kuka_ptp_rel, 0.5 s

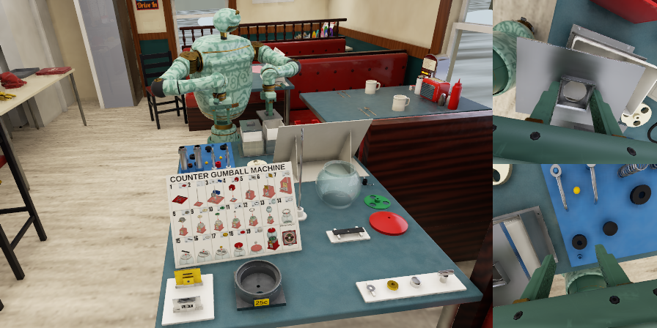R joints 75 59 -72 123 -139 116 53, 412 -254 179, 1 1 -100, -50 -87 -1, 56. L joints 86 11 -81 87 118 -119 1, 483 6 186, -1 1 -100, 92 -40 -1, 43. Torso joints 302. Base. Camera 1827 -1095 778, -73 51 -46, 59 81 -4

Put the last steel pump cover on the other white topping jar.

L: PTP_REL {A1 -0.73, A2 -1.78, A3 0.47, A4 -2.13, A5 -1.05, A6 -0.34, A7 -4.80}
L: GRIP(32.7)
